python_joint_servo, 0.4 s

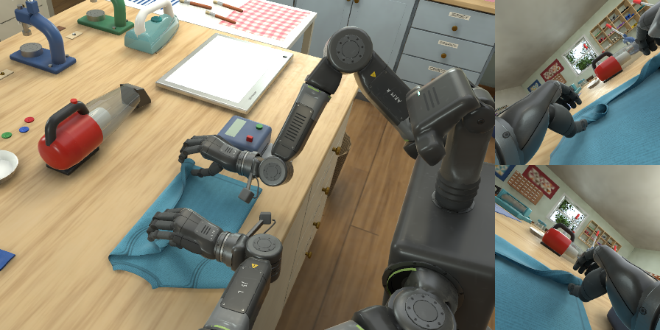R joints 136 6 -144 114 -164 75 -36, 617 -43 918, 73 4 -68, 68 4 73, 29, tips 15 25 124, 21 69 125, 4 69 125, -12 69 121, -28 71 110. L joints 101 51 -105 135 -4 -87 100, 545 167 922, 73 4 -68, -68 -4 -73, 33, tips 15 -23 124, 21 -71 125, 4 -70 125, -13 -71 121, -27 -72 109. Torso joints 170. Camera 185 659 1649, 28 -70 -66, -90 -43 7
right.servo_j([2.368, 0.107, -2.521, 1.987, -2.856, 1.310, -0.620])
right.gripper.move(0.029)
right.move_thumb(0.015, 0.025, 0.124)
right.move_index(0.021, 0.069, 0.125)
right.move_middle(0.004, 0.069, 0.125)
right.move_ring(-0.012, 0.069, 0.121)
right.move_little(-0.028, 0.071, 0.110)
left.servo_j([1.766, 0.883, -1.829, 2.359, -0.075, -1.527, 1.744])
left.gripper.move(0.033)
left.move_thumb(0.015, -0.023, 0.124)
left.move_index(0.021, -0.071, 0.125)
left.move_middle(0.004, -0.070, 0.125)
left.move_ring(-0.013, -0.071, 0.121)
left.move_little(-0.027, -0.072, 0.109)
torso.move(0.170)

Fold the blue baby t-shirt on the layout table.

right.servo_j([2.366, 0.157, -2.465, 2.061, -2.847, 1.364, -0.671])
right.gripper.move(0.028)
right.move_middle(0.004, 0.068, 0.125)
left.servo_j([1.775, 0.893, -1.823, 2.426, -0.052, -1.581, 1.730])
left.gripper.move(0.032)
